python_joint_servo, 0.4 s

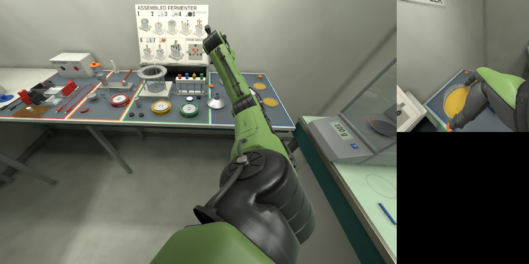R joints 44 59 74 -92 106, 505 -722 214, 57 -39 -72, -55 -83 1, 57, tips 15 -3 125, 15 94 126, 6 45 63, -10 44 55. Torso joints 625. Base. Camera 100 -61 517, 43 -50 -75, -76 -65 0
arm.servo_j([0.768, 1.024, 1.286, -1.599, 1.843])
arm.gripper.move(0.057)
arm.move_thumb(0.015, -0.003, 0.125)
arm.move_index(0.015, 0.094, 0.126)
arm.move_middle(0.006, 0.045, 0.063)
arm.move_ring(-0.010, 0.044, 0.055)
torso.move(0.625)
base.move(0.000, 0.000, 0.000)

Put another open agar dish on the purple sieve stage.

arm.servo_j([0.771, 1.019, 1.286, -1.600, 1.841])
arm.gripper.move(0.042)
arm.move_thumb(0.016, 0.007, 0.126)
arm.move_index(0.015, 0.083, 0.127)
base.move(-0.071, 0.004, -0.122)
